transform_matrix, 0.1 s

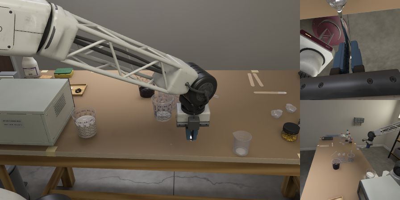R 481 -44 133, 7 9 -99, 76 -65 0, 8. Camera -41 -513 681, 53 67 -52, 77 -64 -5
matrix: 0.647 0.760 0.068 0.481 0.755 -0.650 0.085 -0.044 0.109 -0.004 -0.994 0.133; gripper: 0.008

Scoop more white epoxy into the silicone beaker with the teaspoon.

matrix: 0.626 0.777 0.071 0.514 0.772 -0.630 0.081 -0.088 0.108 0.005 -0.994 0.129; gripper: 0.000
